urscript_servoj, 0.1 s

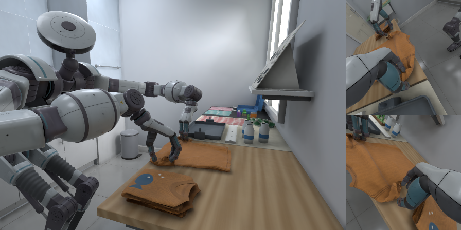R joints 103 61 -72 129 50 -70 53, 668 -171 47, 3 1 -100, 95 30 3, 45, tips 22 25 153, 30 91 155, 6 90 154. L joints 115 51 -82 97 109 -72 -56, 725 183 33, 2 10 -99, 13 99 10, 37, tips 21 -29 153, 30 -87 154, 6 -86 154. Torso joints 285. Base. Camera 816 -887 358, -15 97 -19, 99 15 1
servoj([1.8062, 1.0677, -1.2588, 2.2494, 0.8810, -1.2166, 0.9179]) # right
rq_move(159) # right
set_thumb([0.022, 0.025, 0.153]) # right
set_index([0.030, 0.091, 0.155]) # right
set_middle([0.006, 0.090, 0.154]) # right
servoj([2.0117, 0.8905, -1.4299, 1.6908, 1.8951, -1.2560, -0.9806]) # left
rq_move(176) # left
set_thumb([0.021, -0.029, 0.153]) # left
set_index([0.030, -0.087, 0.154]) # left
set_middle([0.006, -0.086, 0.154]) # left
set_torso([0.285])
set_base([0.000, 0.000, 0.0000])

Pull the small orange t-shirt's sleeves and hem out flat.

servoj([1.8029, 1.0890, -1.2536, 2.2494, 0.8965, -1.1978, 0.8927]) # right
set_thumb([0.021, 0.024, 0.153]) # right
set_index([0.030, 0.090, 0.155]) # right
servoj([2.0126, 0.9113, -1.4314, 1.7176, 1.8848, -1.2654, -0.9690]) # left
set_thumb([0.021, -0.030, 0.153]) # left
set_index([0.030, -0.086, 0.154]) # left
set_middle([0.006, -0.087, 0.154]) # left
set_base([0.000, 0.000, -0.0002])
